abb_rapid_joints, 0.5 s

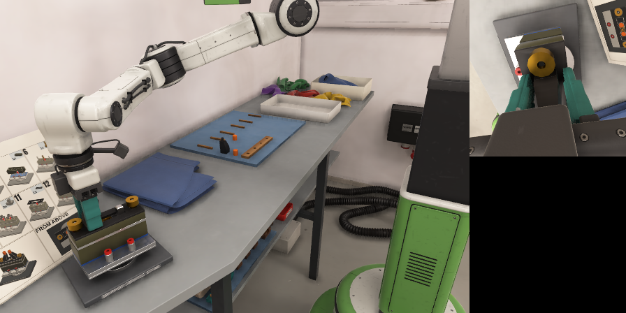R joints -37 71 -88 79 72 -89 46, 531 580 989, 0 0 -100, 94 -33 0, 39. Torso joints 551. Base. Camera -35 934 1397, 47 -78 -42, -86 -50 -3
MoveAbsJ [-37.2,71.5,-88.1,79.4,71.7,-88.6,45.6], vmax, fine, tool0;
g_MoveTo 38.6;
Set_torso [550.7];
Set_base [0.0,0.0,0.0];

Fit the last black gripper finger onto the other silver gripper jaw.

MoveAbsJ [-36.9,72.0,-87.5,80.2,72.1,-89.5,46.0], vmax, fine, tool0;
g_MoveTo 35.3;
